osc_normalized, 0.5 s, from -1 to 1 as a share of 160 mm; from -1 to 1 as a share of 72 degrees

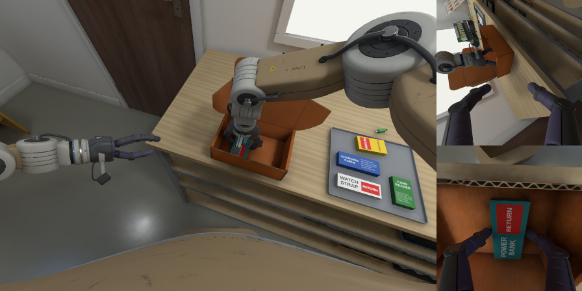R 436 -79 841, 16 -6 -98, 35 94 0, 60, tips 0 -40 146, 0 37 147. L 367 193 936, 36 -83 -43, 1 47 -88, 65, tips 0 41 146, 0 -40 147. Base. Head 0 58. Camera 87 3 1398, 52 0 -85, 0 -100 0

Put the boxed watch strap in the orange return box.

[-0.026, 0.007, 0.180, -0.008, -0.013, 0.000, 0.13, 0.000, 0.038, 0.000, 0.000, -0.023, -0.001, 0.000, 0.000, 0.000, 0.000, 0.000, 0.000, -0.04, 0.000, 0.000, 0.000, 0.000, 0.000, 0.000, 0.000, 0.000, 0.000, 0.000, 0.000]
